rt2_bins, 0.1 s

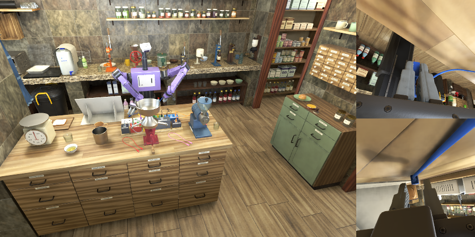R 495 -216 29, 64 -54 -54, 64 77 -1, 28. L 361 176 85, -47 -28 -84, 52 -85 -1, 11. Base. Camera 2397 -124 1128, -83 19 -53, 21 98 1

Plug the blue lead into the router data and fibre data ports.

0 129 128 126 128 128 128 179 128 128 128 128 128 128 255 128 128 128
